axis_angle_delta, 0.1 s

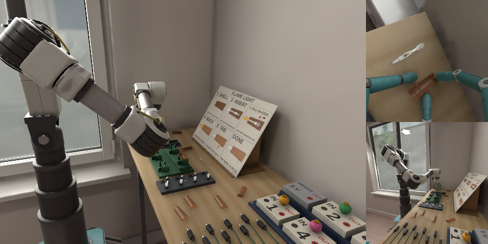R 424 221 18, -3 47 -88, 83 50 23, 36, tips 0 -24 199, 21 12 199, -21 12 199. Base. Camera 169 -924 492, 34 88 -33, 93 -36 0

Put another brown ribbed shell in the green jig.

position: 0.0 0.0 -0.1; rotation: -0.95 -0.24 0.21 0.1; gripper: 3.0; thumb: 0.0 0.4 0.0; index: -0.4 -0.2 0.0; middle: 0.4 -0.2 0.0
base: 0.0 0.0 0.0
